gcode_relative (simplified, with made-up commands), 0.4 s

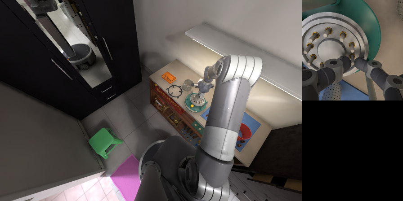R 654 169 110, 5 -11 -99, 89 45 0, 4, tips 0 -15 175, 30 95 176, 0 13 178, -30 96 176. Base. Camera -10 198 906, 37 30 -88, 64 -77 0

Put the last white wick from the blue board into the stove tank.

G91 G1 X0.3 Y0.4 Z12.4 A0.0 B0.0 C0.0 S12.2
M100 (thumb) 0.0 -2.7 0.1
M100 (middle) 0.0 1.7 -0.7
